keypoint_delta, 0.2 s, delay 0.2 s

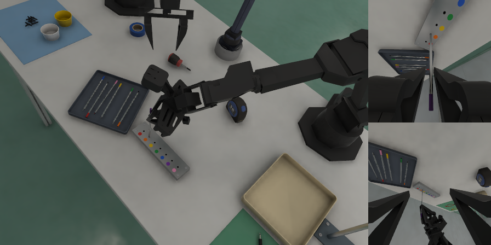R 18 544 603, 5 82 -58, 100 1 10, 66. L -8 593 386, -59 79 18, -33 -3 -95, 13. Camera 713, 11 84 53, 99 -14 0

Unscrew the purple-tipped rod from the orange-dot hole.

R500500500500500500500500500 L471504459541496598567494568
